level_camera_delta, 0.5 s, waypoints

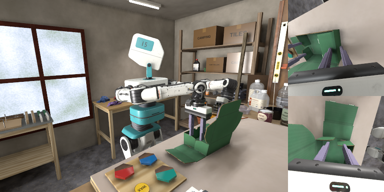R 265 385 740, 0 100 0, -55 0 83, 54. L 436 385 849, -28 94 -21, 78 35 51, 33. Base. Camera 502, -1 22 98, 100 3 0

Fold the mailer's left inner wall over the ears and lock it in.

R494498491487501492509 L500507500501500499499 B500500500
